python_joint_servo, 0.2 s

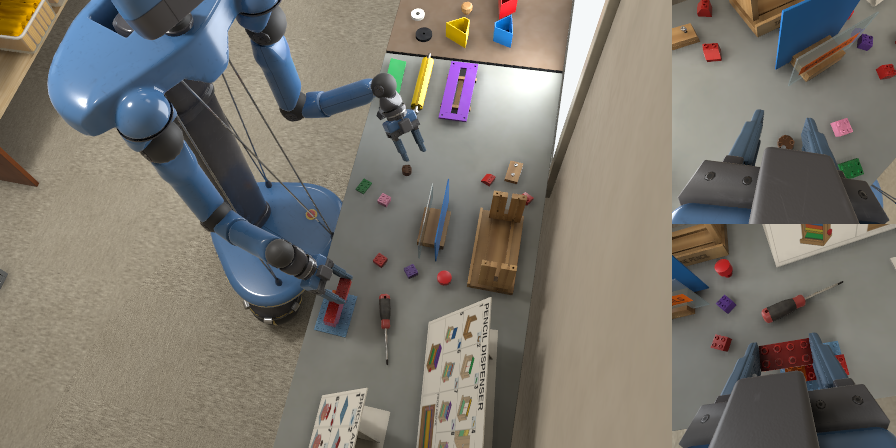R joints 5 2 119 16 -80 -20, 564 -195 123, 65 22 -73, 32 -95 0, 62. L joints 26 -4 124 32 -89 -41, 493 284 117, 62 -28 -73, -41 -91 0, 50. Torso joints 616. Base. Camera 1080 -596 1779, -35 30 -89, 81 57 -13
right.servo_j([0.082, 0.028, 2.069, 0.279, -1.390, -0.354])
right.gripper.move(0.062)
left.servo_j([0.446, -0.074, 2.162, 0.550, -1.552, -0.724])
left.gripper.move(0.050)
torso.move(0.616)
base.move(0.000, 0.000, 0.000)

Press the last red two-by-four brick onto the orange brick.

right.servo_j([0.157, -0.004, 2.081, 0.330, -1.393, -0.428])
right.gripper.move(0.053)
left.servo_j([0.446, -0.073, 2.161, 0.550, -1.552, -0.724])
